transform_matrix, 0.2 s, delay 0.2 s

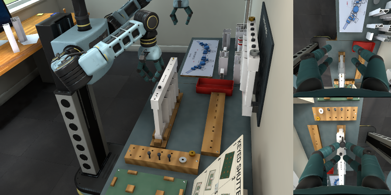R 436 -209 332, 0 -1 -100, -100 -1 0, 11, tips 18 -12 131, 19 15 131, -19 10 130, -19 -12 130. L 438 384 350, 1 0 -100, 100 1 1, 50, tips 18 33 131, 19 -33 131, -19 -33 131, -19 33 131. Base. Camera 733 -1052 834, -30 77 -56, 95 30 -10
right matrix: 0.010 -1.000 -0.001 0.436 -1.000 -0.010 -0.006 -0.209 0.006 0.001 -1.000 0.332; gripper: 0.011; thumb: 0.018 -0.012 0.131; index: 0.019 0.015 0.131; middle: -0.019 0.010 0.130; ring: -0.019 -0.012 0.130
left matrix: -0.007 1.000 0.006 0.438 1.000 0.007 -0.002 0.384 -0.002 0.006 -1.000 0.350; gripper: 0.050; thumb: 0.018 0.033 0.131; index: 0.019 -0.033 0.131; middle: -0.019 -0.033 0.131; ring: -0.019 0.033 0.131
base: 0.000 0.000 0.000

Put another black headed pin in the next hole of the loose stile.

right matrix: 0.011 -1.000 0.001 0.443 -1.000 -0.011 0.000 -0.090 0.000 -0.001 -1.000 0.333; gripper: 0.007; thumb: 0.018 -0.011 0.131; index: 0.019 0.012 0.130; ring: -0.019 -0.013 0.130
left matrix: -0.007 1.000 0.006 0.438 1.000 0.007 -0.003 0.384 -0.003 0.006 -1.000 0.350; gripper: 0.049; thumb: 0.018 0.033 0.130
